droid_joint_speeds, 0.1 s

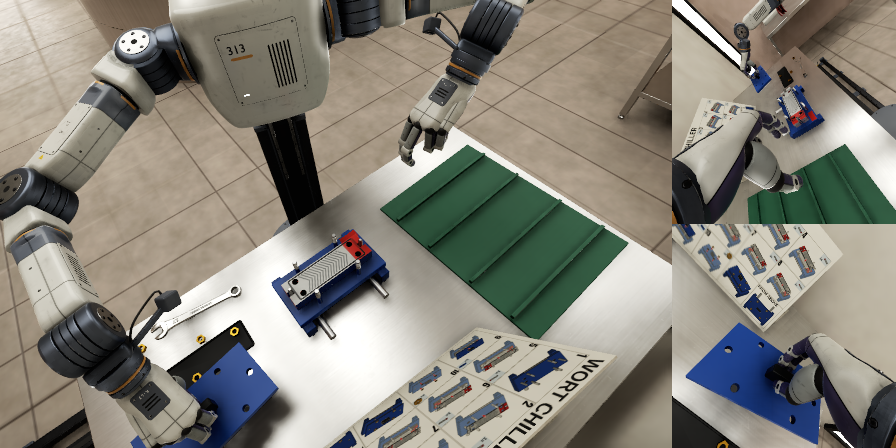R joints 72 47 -71 75 79 -55 -4, 689 -273 128, 1 -1 -100, 87 49 0, 11, tips 15 34 124, 23 60 125, 6 60 126, -10 43 56, -22 41 51. L joints 106 83 -94 129 114 -64 -25, 389 242 252, 0 0 -100, -37 93 0, 70, tips 15 -5 125, 24 -89 125, 6 -89 125, -10 -40 66, -22 -40 59. Torso joints 745. Base. Camera 847 -24 745, -57 9 -82, 29 95 -10

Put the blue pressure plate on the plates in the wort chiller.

[0.03, 0.10, -0.10, 0.76, -0.40, -0.07, 0.94, 1.00, 0.000, 0.000, 0.000, 0.000, 0.000, 0.000, 0.000, 0.000, 0.000, 0.000, 0.000, 0.000, 0.000, 0.000, 0.000, -0.01, -0.01, -0.01, 0.00, -0.01, 0.01, 0.00, 0.27, 0.000, 0.000, 0.000, 0.000, 0.000, 0.000, 0.000, 0.000, 0.000, 0.000, 0.000, 0.000, 0.000, 0.000, 0.000, 0.005, 0.000, 0.000, 0.00]
